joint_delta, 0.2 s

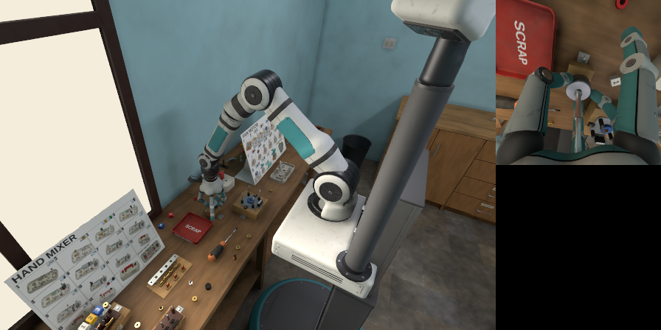R joints 1 44 108 0 28 126, 562 -6 76, 0 0 -100, -60 -80 0, 39, tips 0 -27 146, 94 -30 143, 17 23 146, -16 22 147, -93 -30 143. Torso joints 741. Base. Camera -15 674 958, 40 -69 -60, -86 -51 2

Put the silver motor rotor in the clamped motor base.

R499473509500519501485t500510496i498500501m495494497r506491496l504501502 B500500500
